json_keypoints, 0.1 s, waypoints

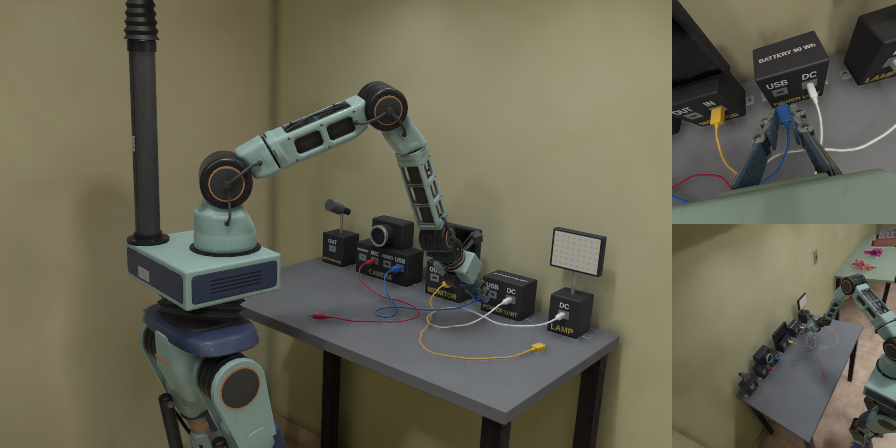R 699 -153 71, 74 9 -67, 12 -99 0, 20. Base. Camera -739 -1266 687, 63 74 -24, 77 -64 3
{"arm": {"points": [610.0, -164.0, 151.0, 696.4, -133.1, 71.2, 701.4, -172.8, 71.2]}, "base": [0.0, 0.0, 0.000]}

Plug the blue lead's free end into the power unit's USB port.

{"arm": {"points": [624.1, -162.7, 150.7, 711.7, -141.7, 70.8, 714.2, -161.6, 70.8]}}
